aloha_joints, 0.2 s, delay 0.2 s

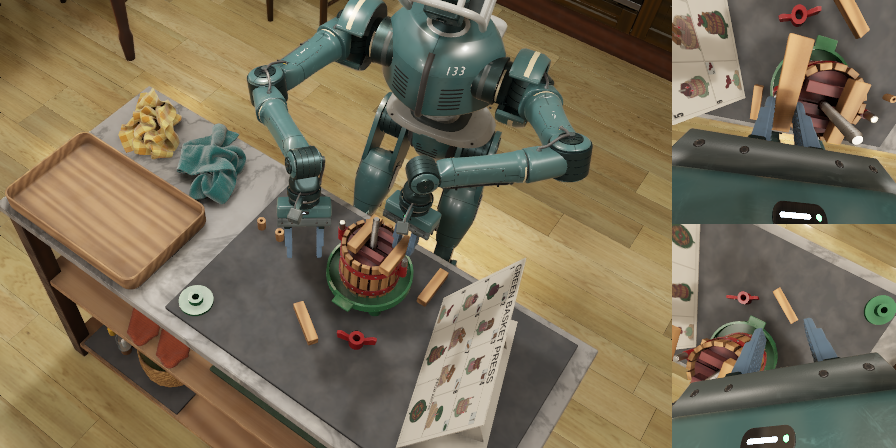R joints 93 18 -79 66 -100 81 19, 633 -63 239, 34 19 -92, 48 -88 0, 52. L joints 112 30 -105 92 -78 81 50, 514 118 228, 15 -2 -99, -16 -99 -1, 24. Torso joints 372. Base. Camera 1473 369 1594, -55 -24 -80, -44 90 4
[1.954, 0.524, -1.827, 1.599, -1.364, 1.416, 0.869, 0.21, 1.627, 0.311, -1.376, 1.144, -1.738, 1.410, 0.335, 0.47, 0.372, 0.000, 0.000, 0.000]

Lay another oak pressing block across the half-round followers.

[1.950, 0.470, -1.815, 1.694, -1.369, 1.397, 1.001, 0.00, 1.447, 0.333, -1.401, 1.094, -1.752, 1.214, 0.046, 0.47, 0.372, 0.000, 0.000, 0.000]
